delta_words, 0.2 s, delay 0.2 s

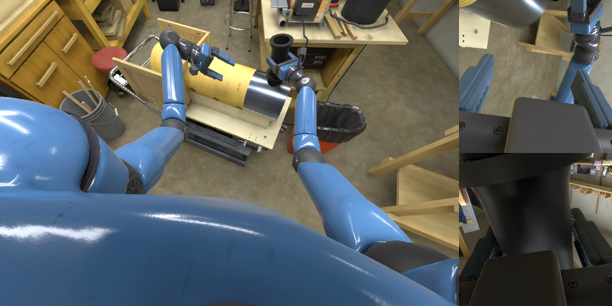R 221 489 713, -36 9 93, -92 10 -37, 79. L -16 467 599, 86 51 1, 50 -85 -18, 94. Base. Camera 1391, 0 91 42, 100 0 0

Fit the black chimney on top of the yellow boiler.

R left 4 down 7 away 1 tipaway 0 close 10 L right 0 B500500500
